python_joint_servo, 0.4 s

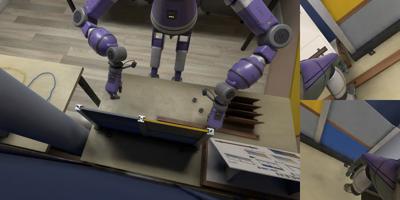R joints 45 53 -49 123 18 -79 68, 441 -212 863, 0 0 -100, 98 -19 0, 19, tips 15 30 124, 24 64 125, 7 64 125, -9 40 66. L joints 65 59 -76 96 28 -42 61, 504 279 788, 0 0 -100, -100 1 0, 20, tips 17 -23 107, 17 -71 108, 6 -43 74, -10 -40 66. Torso joints 470. Base. Camera 799 63 1657, -40 -12 -91, -20 98 -4
right.servo_j([0.789, 0.929, -0.860, 2.148, 0.313, -1.372, 1.191])
right.gripper.move(0.019)
right.move_thumb(0.015, 0.030, 0.124)
right.move_index(0.024, 0.064, 0.125)
right.move_middle(0.007, 0.064, 0.125)
right.move_ring(-0.009, 0.040, 0.066)
left.servo_j([1.130, 1.022, -1.333, 1.680, 0.482, -0.735, 1.068])
left.gripper.move(0.020)
left.move_thumb(0.017, -0.023, 0.107)
left.move_index(0.017, -0.071, 0.108)
left.move_middle(0.006, -0.043, 0.074)
left.move_ring(-0.010, -0.040, 0.066)
torso.move(0.470)
base.move(0.000, 0.000, 0.000)

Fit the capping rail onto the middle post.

left.servo_j([1.119, 1.008, -1.333, 1.656, 0.469, -0.719, 1.067])
left.move_thumb(0.017, -0.022, 0.107)
left.move_index(0.016, -0.072, 0.108)
